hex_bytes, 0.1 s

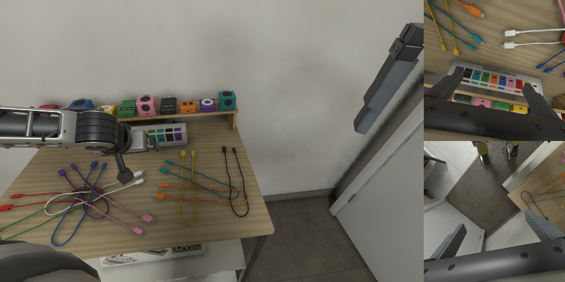R 213 112 132, 0 100 0, -91 0 42, 110. L -220 378 381, -8 81 58, -99 0 -14, 110. Base. Head 25 42. Camera 505, 0 67 74, 100 0 0

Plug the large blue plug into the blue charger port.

80080080080080080000078E86684180C80281B5D1800800800800800
